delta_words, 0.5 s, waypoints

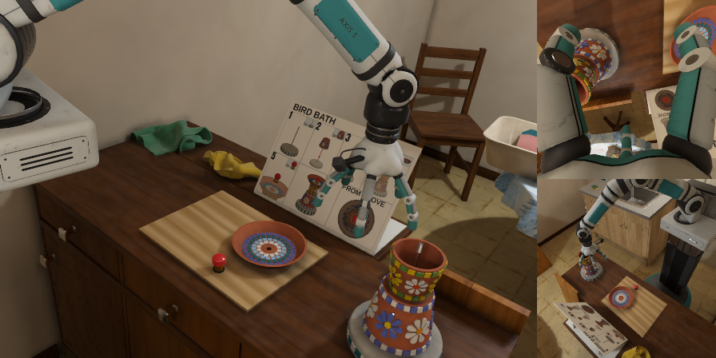R 236 515 817, 0 100 0, 32 0 95, 158, tips 0 -95 143, 92 -30 142, 57 78 142, -56 77 143, -90 -29 143. Base. Camera 1591, 4 50 87, 100 -8 0

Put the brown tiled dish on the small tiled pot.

R left 67 down 80 away 69 ccw 21t500479484i520493486m512517486r487518486l478493486 B500500500
